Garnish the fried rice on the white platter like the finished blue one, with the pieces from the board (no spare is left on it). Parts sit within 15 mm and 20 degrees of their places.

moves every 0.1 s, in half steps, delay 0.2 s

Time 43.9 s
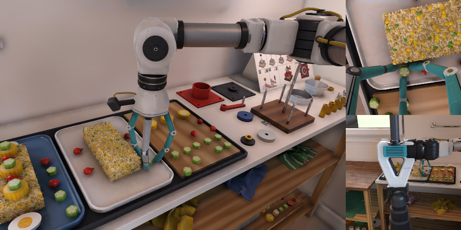C531 R493607375500600500509500600025t500482700i517510699m483509699e579530395

R602458563
R625464577
R638474585500498500500
R643482590
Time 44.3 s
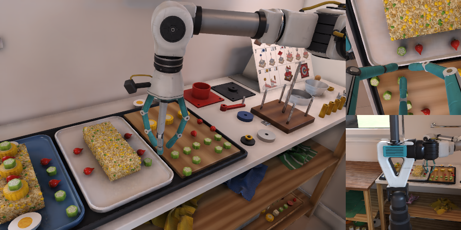C531 R503599382500600500509500600024t500481700i516509699m484509699e588526394

R645492590
R642500587
R625508577
R600512561
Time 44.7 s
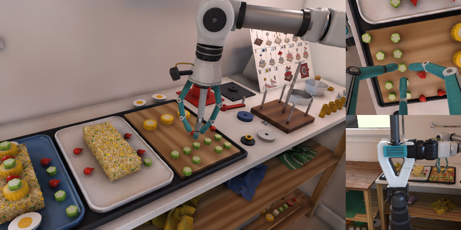C531 R526597397499600499508501600024t500481700i516509699m484509699e612523389

R562510539
R532504519
Ri501500500
hold
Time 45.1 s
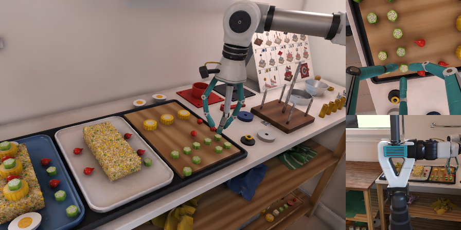C531 R541599406499600499508501600024t500481700i516509699m484509699e626522382

hold
hold
R498522498t500498500i502501500m498501500
R498544498
R498554496e498504502
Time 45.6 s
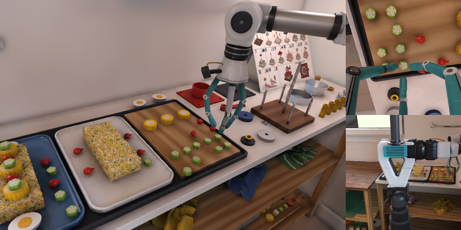C531 R542599407500600500508500600025t500481700i517509699m484509699e627522381

R500544496e500504500
hold
hold
R500502498
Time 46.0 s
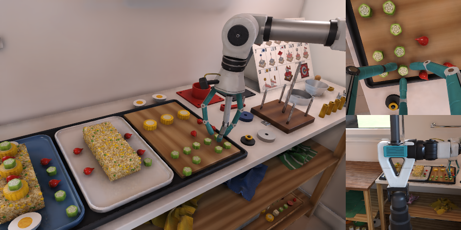C531 R542606407500600500508500600029t500479700i518510699m482510699e626523382

hold
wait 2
Rt500505500i496498500m504498500
hold
Rt500505500
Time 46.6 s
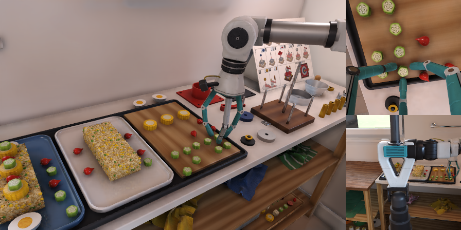C531 R542607407500600500508500600029t500479700i518510699m482510699e626523382

Rt500505500i496498500m504498500
Ri496498500m504498500
Rt500503499i497498499m503498499
R500486498
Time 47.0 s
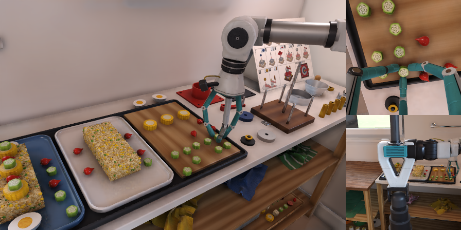C531 R542607407500600500508500600019t500485700i514508699m486508699e626523382

R500464498
R478448498500498500500
R442448498500492500500
R398458499500486500500
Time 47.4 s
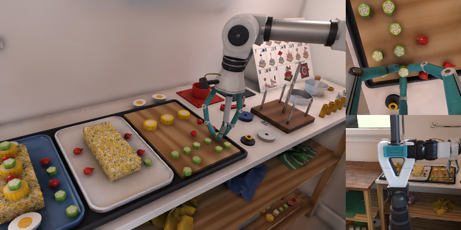C531 R542605407500600500508500600017t500486699i513508699m486508699e626523382

R361468499500482500500
R341474499500478500500
R331480498502478500500e344502548
R329488498502476500500
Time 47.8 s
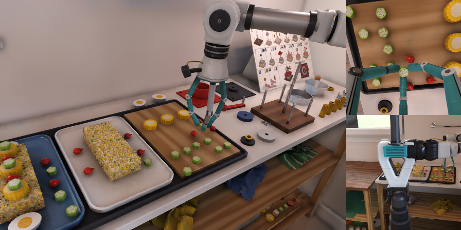C531 R526599407500600499501501600017t500486699i513508699m486508699e616523387

R327494498502476500500
R329500500502476500500
R329508500502476500500
R343514500502478502500
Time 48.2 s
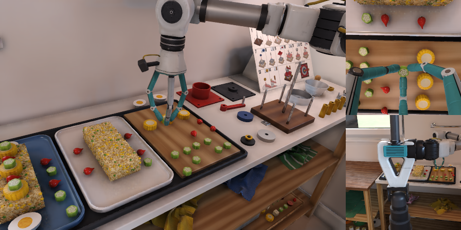C531 R499597408500600499488501599017t500486699i513508699m486508699e590524394

R365516498502482502500
R404526498502488502500
R444542498
R476552497
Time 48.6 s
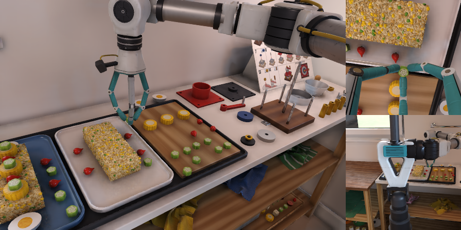C531 R475599408501600499477501597017t500486699i513508699m486508699e565525394

R494546497
R498530498
hold
R500504498
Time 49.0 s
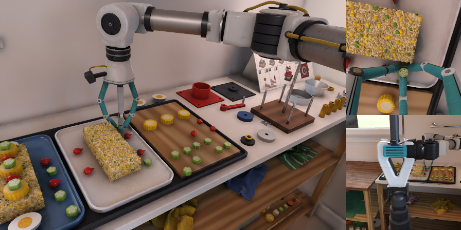C531 R470607408500600500475500597017t500486699i513508699m486508699e558528393

hold
hold
hold
hold
Rt500501500i499499500m501499500
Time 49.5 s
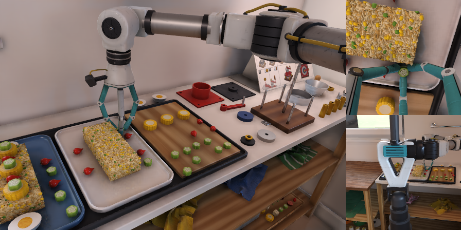C531 R470608408500600500475500597017t500486699i513508699m486508699e558529393

Rt500501500i500500501m500500501
Rt500499500i501501500m499501500
Rt500498500i502501500m498501500
hold
Rt500498500
R500484496
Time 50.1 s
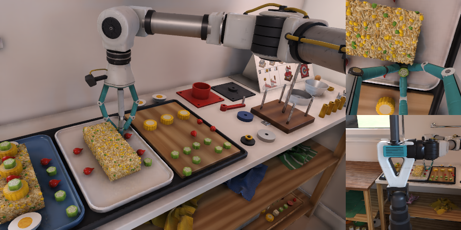C531 R470608408500600500475500597020t500485700i514509699m485508699e558529393

R500462496500498500500i499500500
R518444486500514500500i500500499
R550440465500540500500t500499500i501500500
R591448441500572500500i501500500
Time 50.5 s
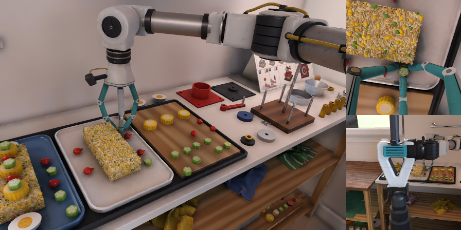C531 R470607408500600500475500597022t500483700i515509699m484509699e558529393

R623458422500598500500
R644470411498612500500e642488507
R653484403498620498500
R644496409498614498500
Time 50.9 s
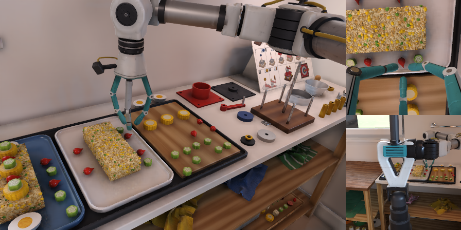C531 R481598402499600500505500600023t500482700i516509699m484509699e570526395

R623510418498598498500
R589514441498572498500
R550510463498542498500
R522504482
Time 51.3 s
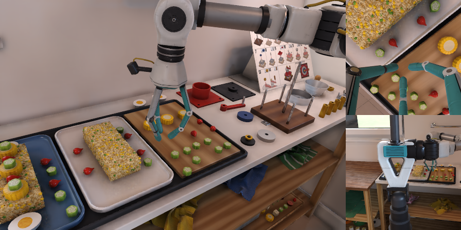C531 R504597388499600501561500579023t500482700i516509699m484509699e592525394

hold
hold
hold
hold
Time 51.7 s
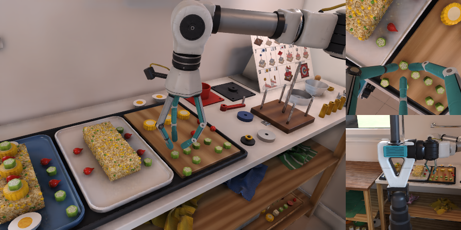C531 R510599383500600500575500566023t500482700i516509699m484509699e598525393

hold
R498522498500504500500t500497500i502501500m497502500
R498544500500508500500
R498554500
R500542500i501501500
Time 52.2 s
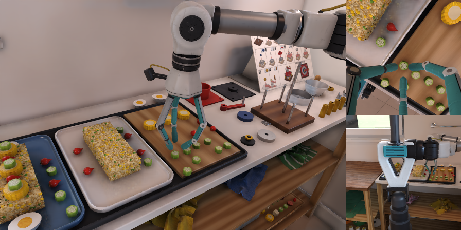C531 R510601384500600500576500565028t500480700i517510699m482510699e598526393

R500524498
R500510498
hold
hold
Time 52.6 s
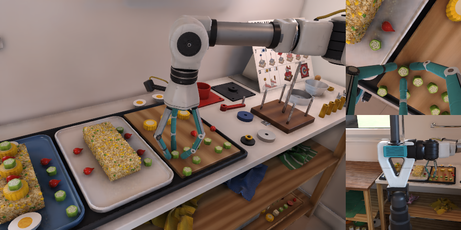C531 R510607384500600500577500564029t500479700i518511699m481511699e598528393

hold
Rt500503500i498499500m502499500
Rt500505500i496498500m504498500
Rt500505500
Rt500505500i496498500m504498500
Rt500504500i496497500m504498500
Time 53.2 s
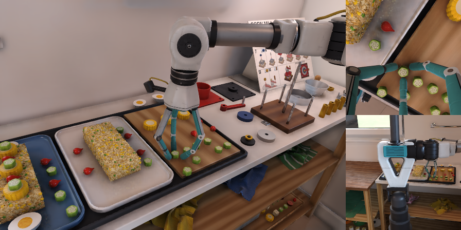C531 R510607384500600500577500564025t500482700i516510699m483510699e598529393

Rt500502499i498499499m502499499
R500494496t500503499i497498499m503498499
R500474496
R498450496
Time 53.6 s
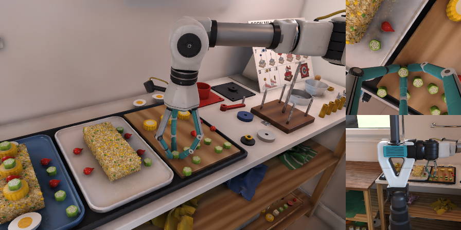C531 R510607384500600500577500564018t500485700i513508700m486508700e598529393

R487424491
R472410481500498500500
R444406462500496500500e440466512
R417410447500494500500
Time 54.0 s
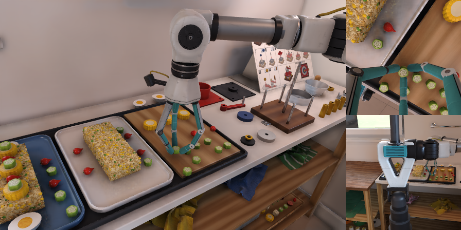C531 R510602384500600500577500564017t500486699i513508699m487508699e598527393

R396424433500494500500
R383438423500494500500
R378456419500494500500
R374472418500492500500
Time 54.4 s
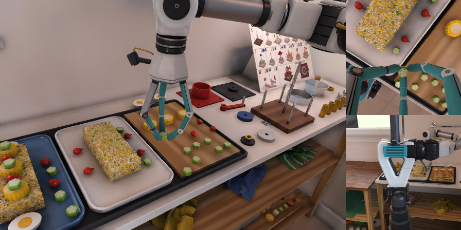C531 R499588377500600500575500566017t500486699i513508699m487508699e585522395

R374494418
R380516421502494500500
R406540438502494502500e402514478
R436558455
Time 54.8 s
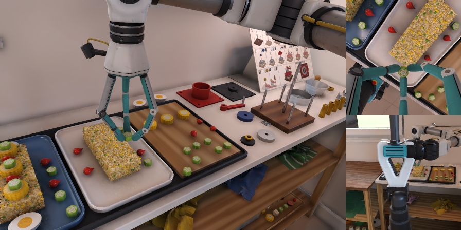C531 R479583365500600499573500568017t500486699i513508699m487508699e562520394

R466576476500496502500
R487590489
R496594496
R500590498
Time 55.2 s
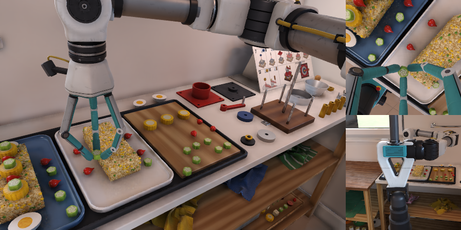C531 R467591357500600500571500570017t500486699i513508699m487508699e548523391

R500568498
R500546498
R500524496
hold
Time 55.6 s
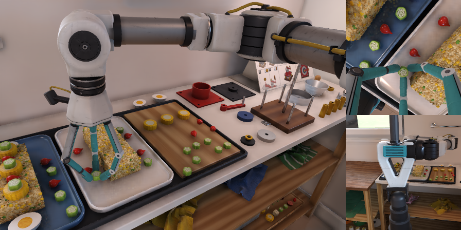C531 R466605357500600500571500571017t500486699i513508699m487508699e548530390

hold
hold
hold
Rt500501500i499499500m501499500
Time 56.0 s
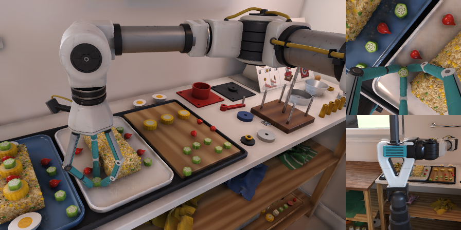C531 R466608357500600500571500571017t500486699i513508699m487508699e548532390

Rt500499500i500500501m500500501
Ri501500500m499501500
Rt500498500i502501500m498501500
hold
Rt500498500
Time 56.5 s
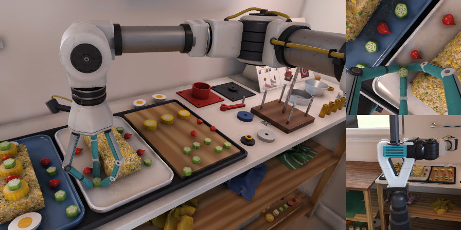C531 R466608356500600500571501571019t500485699i514508700m486508700e548532390

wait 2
R500488498
R500470498
R500444498
R500422498
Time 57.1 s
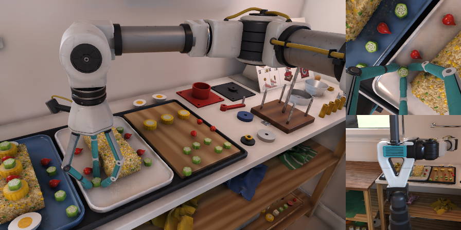C531 R466608356500600500571500571023t500483700i515509700m485509700e548532390

R519420508
R551436530
R591456554500502500500
R625476575
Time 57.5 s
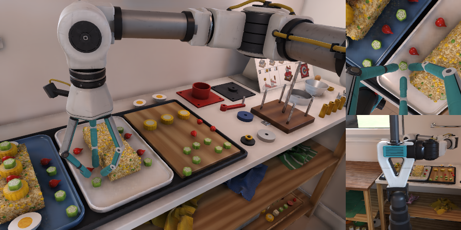C531 R467597357499600500571501571023t500483700i515509700m485509700e551526391

R644488588500504500500
R651498592
R653508593e675496496
R653518591500502498500e677496484
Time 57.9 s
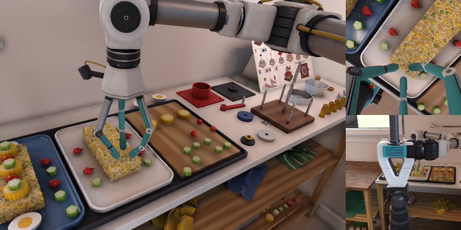C531 R483593367499600500571501570023t500483700i515509700m485509700e568525395

R642524583e657496476
R619528571500502498500
R585524549
R547514527
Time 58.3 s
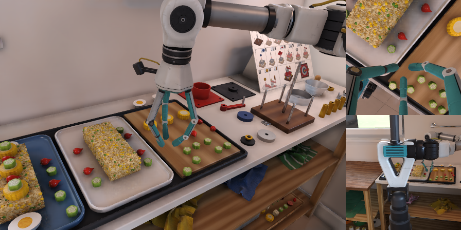C531 R507596382499600500572501569023t500483700i515509700m485509700e595524393

R521506510
hold
hold
hold
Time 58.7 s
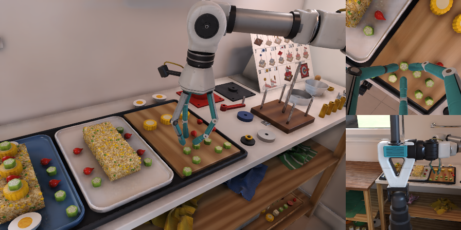C531 R518599389499600500573501569023t500483700i515509700m485509700e607524391

R500522498t500497500i502501500m498501500
R500542498500502500500i503501500m497501500
R500552496t500497500
R500542498
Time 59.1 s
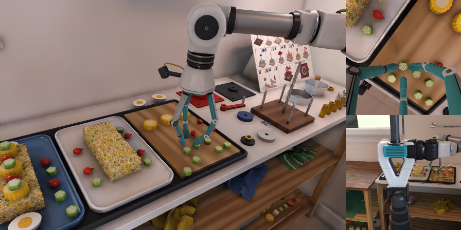C531 R518600389500600500573500569025t500481700i516510700m484510700e607524391

R500524496
hold
hold
hold
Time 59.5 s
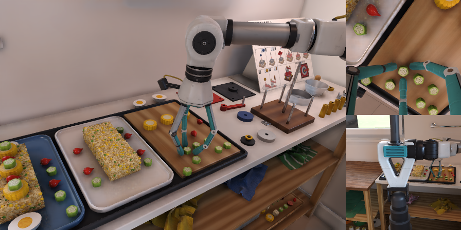C531 R518607389500600500573501568029t500479700i518510700m482510700e607527390

Rt500503500i497498500m503499500
Rt500505500i495497500m505498500
Rt500505500
Rt500505500i495497500m505497500
Rt500503499i496498499m504498499
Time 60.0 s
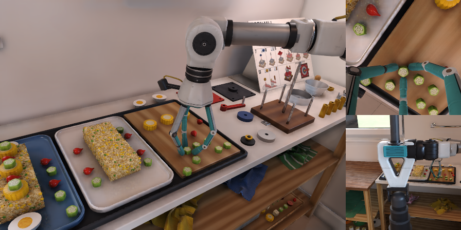C531 R518607389500600500573500568022t500483700i515508700m485509700e607527390

Rm504497499
R498494498t500502499
R498476498
R496450498m503498499
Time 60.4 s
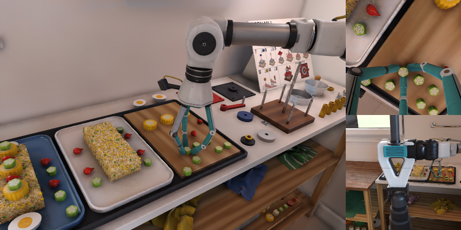C531 R518607389500600500573500568017t500485699i513507700m487508700e607527390

R482418498500504500500i497498499
R460398498500508500500
R422392498500512500500e425466520
R386396498500516498500e385464526
